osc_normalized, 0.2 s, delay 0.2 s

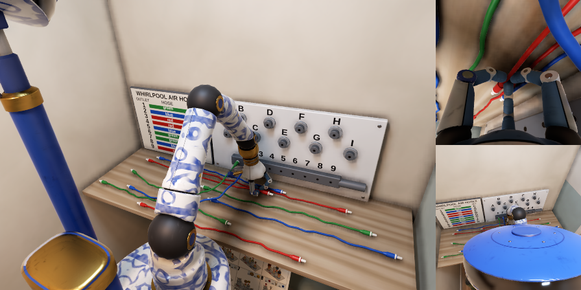R 562 -7 897, 10 -14 -98, 99 11 8, 7, tips 0 -12 133, 9 7 132, -10 6 134. Base. Camera -285 -366 1655, 73 46 -50, 49 -87 -7

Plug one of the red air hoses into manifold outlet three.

[-0.002, 0.019, 0.056, 0.001, 0.021, 0.356, 1.00, 0.000, 0.016, -0.011, -0.020, -0.017, -0.016, 0.023, -0.007, -0.017, 0.000, 0.000, 0.000]
